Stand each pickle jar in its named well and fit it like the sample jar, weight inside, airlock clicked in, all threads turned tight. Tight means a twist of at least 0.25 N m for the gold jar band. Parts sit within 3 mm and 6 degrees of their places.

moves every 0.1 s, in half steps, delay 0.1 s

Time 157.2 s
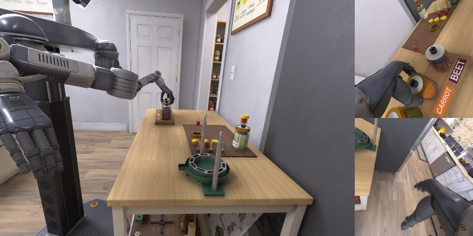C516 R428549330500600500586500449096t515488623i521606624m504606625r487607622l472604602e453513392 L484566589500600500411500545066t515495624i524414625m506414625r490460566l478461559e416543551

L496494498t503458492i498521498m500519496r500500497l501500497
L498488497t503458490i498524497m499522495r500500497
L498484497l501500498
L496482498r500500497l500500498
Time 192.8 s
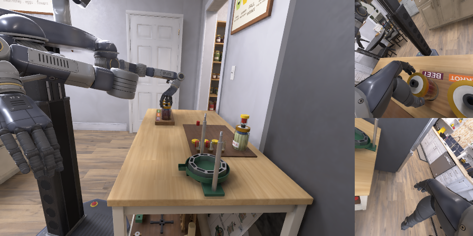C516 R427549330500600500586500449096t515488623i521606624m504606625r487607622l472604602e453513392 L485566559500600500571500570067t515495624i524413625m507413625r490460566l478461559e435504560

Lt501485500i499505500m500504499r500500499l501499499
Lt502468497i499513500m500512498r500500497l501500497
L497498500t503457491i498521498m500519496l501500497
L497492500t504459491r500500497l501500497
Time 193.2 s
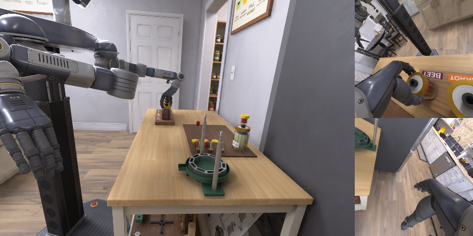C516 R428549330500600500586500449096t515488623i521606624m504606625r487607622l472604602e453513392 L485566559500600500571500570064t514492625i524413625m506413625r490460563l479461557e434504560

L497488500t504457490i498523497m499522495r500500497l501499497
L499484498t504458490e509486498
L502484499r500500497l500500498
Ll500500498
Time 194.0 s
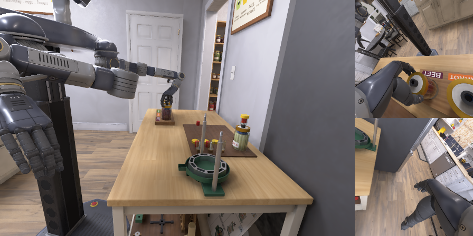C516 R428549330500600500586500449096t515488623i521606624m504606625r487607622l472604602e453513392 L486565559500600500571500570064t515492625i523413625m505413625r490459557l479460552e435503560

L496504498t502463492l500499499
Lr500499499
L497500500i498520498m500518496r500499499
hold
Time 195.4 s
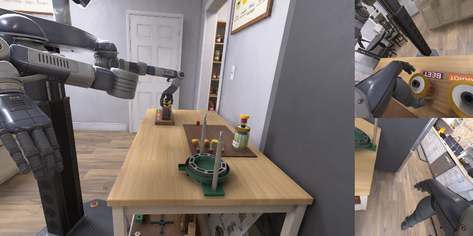C516 R427549330500600500586500449096t515488623i521606624m504606625r487607622l472604602e453514392 L486562559500600500571500570087t515504624i524402625m507402625r490459560l478460555e435500560

L496482498m500502500e500480500
L496488498r500499503l501500502e502490499
Lr500500502
Lr500500502
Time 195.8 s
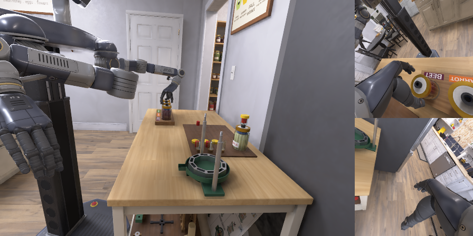C516 R427549330500600500586500449096t515488623i521606624m504606625r487607622l472604602e453513392 L486559559500600500571500570084t515503624i523404626m506404625r490460564l479461557e435498560

Lr500500502l500500502
L499498496t500494500i500504500m500504500l500500502
L504486485500496500500t500487500i500511500m500512500
L513476470500490500500t500487500i500511500m500512500
L526478444500482500500t500489500i500511500m500512500
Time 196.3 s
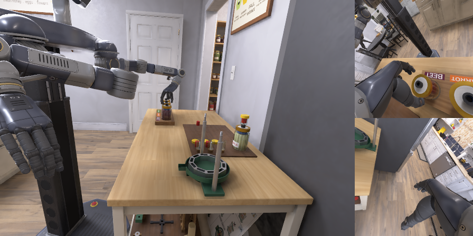C516 R427549330500600500586500449096t515488623i521606624m504606625r487607622l472604602e453513392 L487558557500600500569500572068t515494624i523411626m506411625r490459566l479461559e436497560

L538486420500476500500t500495500i500504500m500505500e517502493
L544494408500472500500t500497500i500504500m500504500e520504490
L546500404499470498500t500497500e522508489
L546504401499468498500t501489499i500506499m500506498r500500498l500500498e523510488
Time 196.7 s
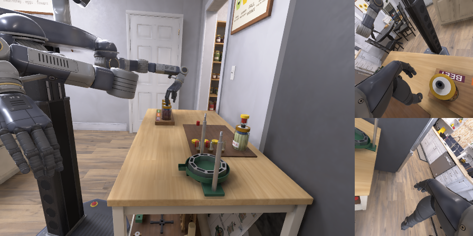C516 R427549330500600500586500449096t515488623i521606624m504606625r487607622l472604602e453514392 L496556540500600500554500584053t515487624i523419626m506420626r490459566l479461559e440498558

L548504403499468498500t500497500i500502500m500502500r500501500l501500500
L548506403499468498500t500502500m500499500l500500501
L548506403500468500500r500500501e533508478
L546508401500470500500i500499500l500500501e532506476
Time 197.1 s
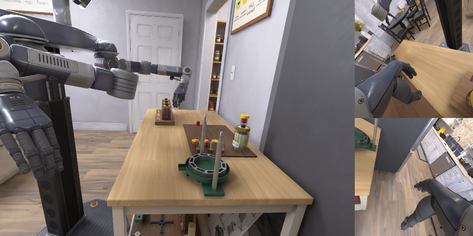C516 R427549330500600500586500449096t515488623i521606624m504606625r487607622l472604602e453513392 L507557518499600500532500595047t515483624i523421625m506421625r490460566l479461559e446500554

L546508401500470497500e535510474
L548508403500468497500e534510472
L549508404499468498500e536502468
L548510403499470498500
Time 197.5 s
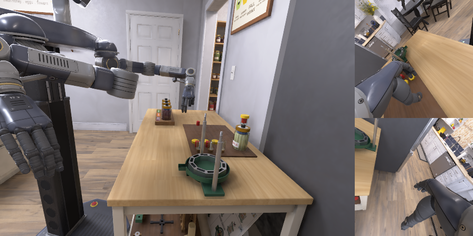C516 R427549330500600500586500449096t515488623i521606624m504606625r487607622l472604602e453513392 L518559497499600500509500600050t515485624i523421625m506420625r490460566l479461560e454501548

L548508403500470497500
L548510403500468497500e541500455
L549510404500468497500e544496448
L547512406500468497500e543498444
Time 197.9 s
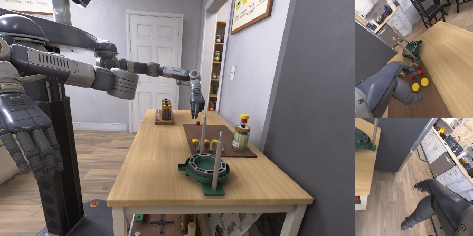C516 R428549330500600500586500449096t515488623i521606624m504606625r487607622l472604602e453513392 L529562475499600500485500599050t515485624i523421625m506420625r490460566l479461560e464501537

L547516406500470497500e541500437
L548522407500470497500e543504426
L548528410500470497500e541508420
L539540419500474497500e531514425
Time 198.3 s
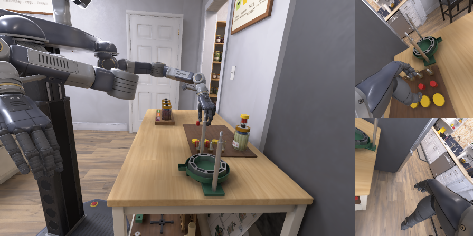C516 R428548330500600500586500449096t515488623i521606624m504606625r487607622l472604602e453513392 L540565454499600500463500593050t515485624i523421625m506420625r490460566l479461560e473502522

L533548433500478497500e523524431
L522542459500486497500e515524447
L510536483500494497500e506522468
L502522499
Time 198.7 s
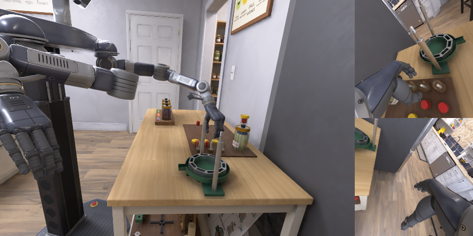C516 R428549330500600500586500449096t515488623i521606624m504606625r487607622l472604602e453513392 L547575441499600500450500587050t515485624i523421625m506420625r490460566l479461560e476506511

hold
hold
L498498501500498500500
hold
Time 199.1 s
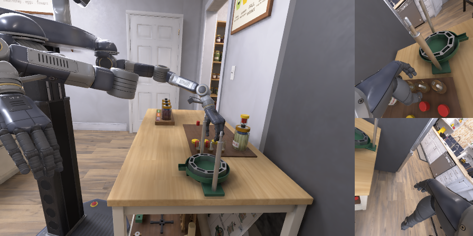C516 R427549330500600500586500449096t515488623i521606624m504606625r487607622l472604602e453513392 L547577441500600500450500587050t515485624i523421625m506420625r490460566l479461560e476507511

L497498500
hold
Le499518498
Le498534497
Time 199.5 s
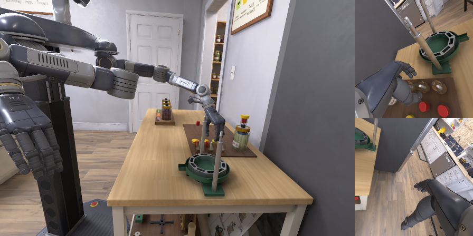C516 R427549330500600500586500449096t515488623i521606624m504606625r487607622l472604602e453513392 L547577441500600500449500586050t515485624i523421625m506420625r490460566l479461560e476508511

Le495542496
Le494540495
Le493544490
L497498500e492540489
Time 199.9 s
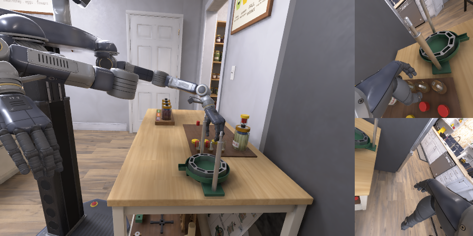C516 R427549330500600500586500449096t515488623i521606624m504606625r487607622l472604602e453513392 L547577441500600500449500586050t515485624i523421625m506420625r490460566l479461560e474517511

Le492538486
Le491538484
Le493532483
hold
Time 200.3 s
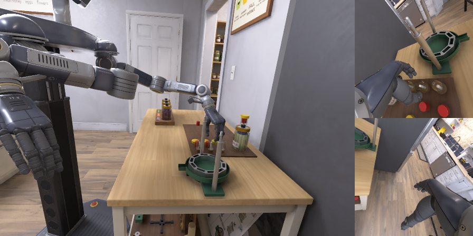C516 R427549330500600500586500449096t515488623i521606624m504606625r487607622l472604602e453513392 L547577441500600500449500586050t515485624i523421625m506420625r490460566l479461560e472525509

hold
hold
L498514501t500495500i500505500m500505500
L498530504
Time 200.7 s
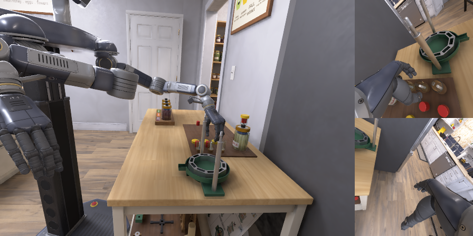C516 R427549330500600500586500449096t515488623i521606624m504606625r487607622l472604602e453513392 L547579441500600500449500586048t515485624i523422625m506421625r490460566l479461560e472526508

L497530502t500495500i500505500m500505500
L498520501t500496500i500505500m500505500
L498510501i500505500m500505500
Lt500497500i500505500m500505500
